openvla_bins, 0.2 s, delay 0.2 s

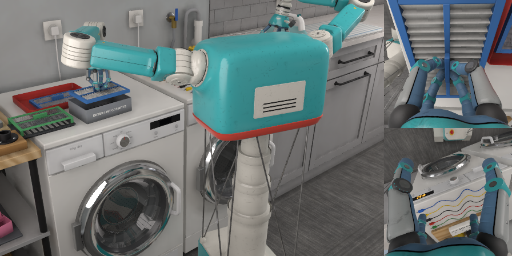R 345 -354 1824, -20 91 35, -90 -31 29, 126, tips 0 -72 124, 72 0 123, 0 72 123, -72 0 123. L -354 -156 1644, -1 91 42, -100 -3 4, 8, tips 0 9 122, 12 0 122, 0 -12 123, -10 0 122. Base. Camera 674, 1 -90 -43

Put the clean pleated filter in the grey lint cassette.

128 128 128 128 128 128 255 128 128 128 128 128 128 128 128 128 128 128 128 128 127 128 128 128 128 0 128 128 128 128 128 128 128 128 127 128 128 128 128 128 128
